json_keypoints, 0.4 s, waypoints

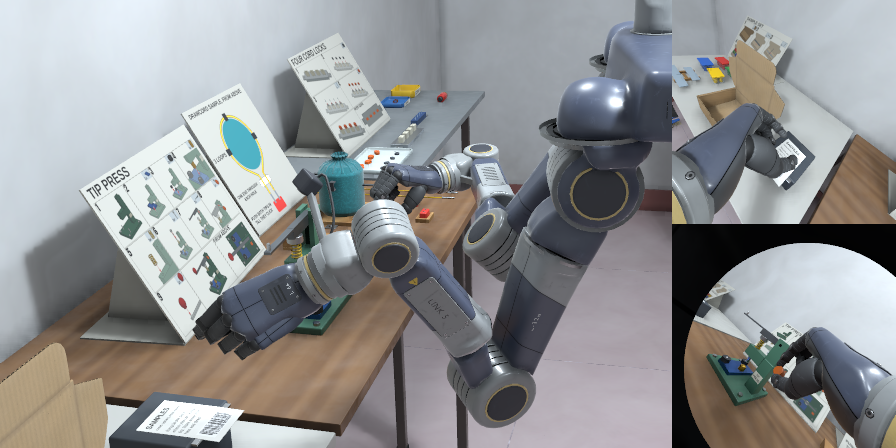R 508 -205 136, 53 54 -65, 42 50 76, 6, tips 18 30 124, 18 57 126, 6 45 63, -10 43 56, -22 42 50. L 490 411 211, 72 -33 -62, -42 -91 0, 19, tips 15 -23 125, 15 -71 125, 6 -44 74, -10 -40 66, -22 -39 60. Base. Camera -61 1361 714, 36 -87 -33, -93 -36 -6
{"right": {"points": [444.5, -269.8, 213.8, 503.0, -211.3, 126.0, 513.8, -198.5, 145.4], "thumb": [17.7, 30.2, 124.0], "index": [18.3, 56.8, 125.8], "middle": [6.1, 45.0, 63.0], "ring": [-10.0, 43.4, 55.7], "little": [-21.9, 41.9, 50.4]}, "left": {"points": [404.6, 451.1, 285.1, 482.2, 393.6, 211.3, 498.7, 429.4, 211.3], "thumb": [15.4, -23.0, 124.6], "index": [14.9, -71.0, 125.4], "middle": [6.5, -43.7, 74.1], "ring": [-10.2, -40.5, 66.1], "little": [-21.6, -38.8, 59.6]}, "base": [0.0, 0.0, 0.000]}

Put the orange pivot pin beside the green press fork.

{"right": {"points": [430.3, -233.3, 224.0, 495.8, -175.4, 141.2, 499.3, -162.1, 155.7], "thumb": [19.1, 46.4, 119.0], "index": [19.5, 40.3, 119.3], "ring": [-10.2, 43.7, 55.5], "little": [-21.2, 41.0, 51.0]}, "left": {"points": [404.8, 451.1, 284.7, 482.5, 393.8, 210.9, 498.8, 429.1, 210.9], "thumb": [15.2, -23.1, 124.6], "index": [14.8, -70.3, 125.2], "middle": [6.4, -43.9, 74.4], "ring": [-10.2, -40.5, 66.3], "little": [-21.3, -38.7, 59.6]}, "base": [0.1, -0.1, 0.000]}
